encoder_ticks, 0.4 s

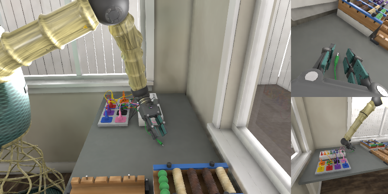R joints 119 16 28 106 -93 -80 -21, 725 -283 56, 11 -76 -64, -99 -14 0, 36. Torso joints 585. Camera 391 -962 574, 34 85 -41, 93 -38 -2
3400,2226,2363,3255,990,1137,1813,36,585

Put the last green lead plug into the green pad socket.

3380,2216,2354,3242,986,1146,1820,23,585
